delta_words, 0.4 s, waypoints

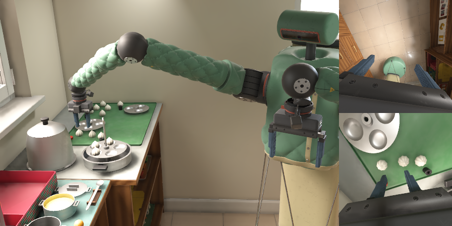R -461 752 1829, 1 100 -1, 97 -1 -25, 48. L 306 507 947, 0 100 0, -84 0 54, 110. Base. Camera 830, -2 36 93, 100 5 0

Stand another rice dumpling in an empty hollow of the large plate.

R left 26 down 8 away 30 ccw 6 L right 0 B500500500
